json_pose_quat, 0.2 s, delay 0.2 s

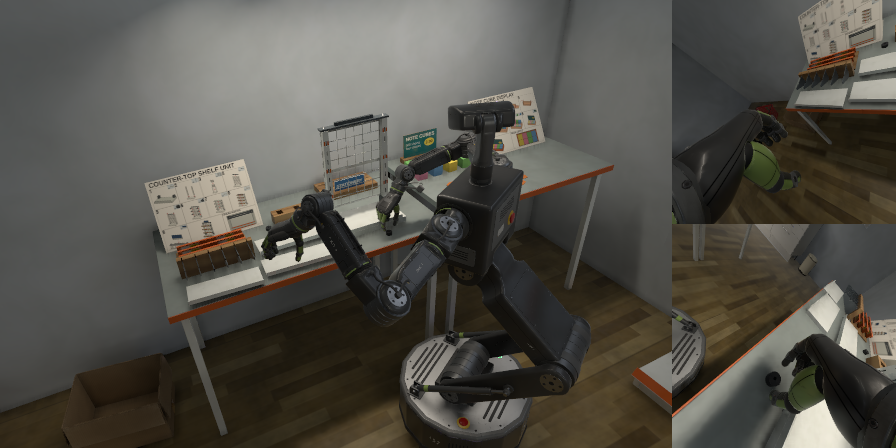R 420 -125 782, 0 -1 -100, 25 97 -1, 26, tips 15 18 124, 15 75 125, 6 44 75, -10 40 66, -22 40 59. L 378 504 1050, 9 2 -100, -96 -27 -9, 56, tips 15 -11 124, 21 -82 125, 4 -83 125, -13 -82 122, -27 -85 109. Base. Camera -404 1220 1798, 54 -65 -53, -80 -60 -7
{"right": {"position": [0.420, -0.125, 0.782], "rotation": [0.001, -0.125, -0.992, 0.004], "gripper": 0.026, "thumb": [0.015, 0.018, 0.124], "index": [0.015, 0.075, 0.125], "middle": [0.006, 0.044, 0.075], "ring": [-0.010, 0.040, 0.066], "little": [-0.022, 0.040, 0.059]}, "left": {"position": [0.378, 0.504, 1.050], "rotation": [0.036, -0.795, 0.605, -0.030], "gripper": 0.056, "thumb": [0.015, -0.011, 0.124], "index": [0.021, -0.082, 0.125], "middle": [0.004, -0.083, 0.125], "ring": [-0.013, -0.082, 0.122], "little": [-0.027, -0.085, 0.109]}, "base": [0.000, 0.000, 0.000]}

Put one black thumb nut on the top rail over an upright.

{"right": {"position": [0.423, -0.124, 0.771], "rotation": [0.000, -0.125, -0.992, 0.004], "gripper": 0.025, "index": [0.015, 0.075, 0.126], "little": [-0.022, 0.040, 0.060]}, "left": {"gripper": 0.057, "thumb": [0.015, -0.010, 0.124], "index": [0.021, -0.083, 0.125]}}
